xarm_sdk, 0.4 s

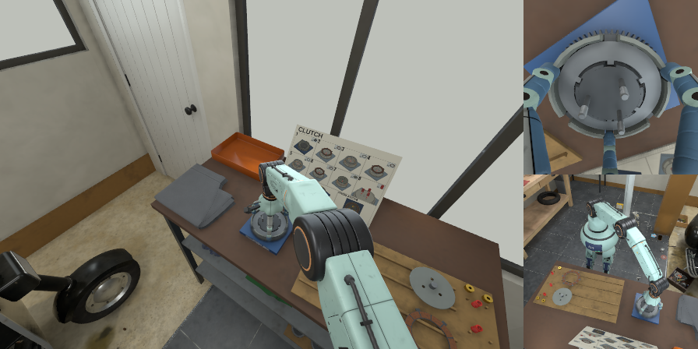R 460 506 54, 0 1 -100, 86 51 0, 130, tips 0 -74 148, 63 36 148, -64 35 148. Base. Camera 36 256 776, 59 40 -70, 56 -83 0
arm.set_servo_cartesian([460.2, 506.2, 54.1, 179.9, -0.5, 120.9])
arm.set_gripper_position(779)
arm.move_thumb(0.0, -73.8, 148.0)
arm.move_index(63.2, 35.5, 147.6)
arm.move_middle(-64.3, 34.6, 147.5)
base.move(0.0, 0.0, 0.0)

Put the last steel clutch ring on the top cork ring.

arm.set_servo_cartesian([460.8, 505.3, 53.1, 179.8, -0.6, 121.4])
arm.set_gripper_position(850)
arm.move_thumb(0.0, -80.1, 146.3)
arm.move_index(68.8, 40.0, 146.5)
arm.move_middle(-68.2, 39.8, 146.1)
base.move(-0.1, -0.1, 0.0)
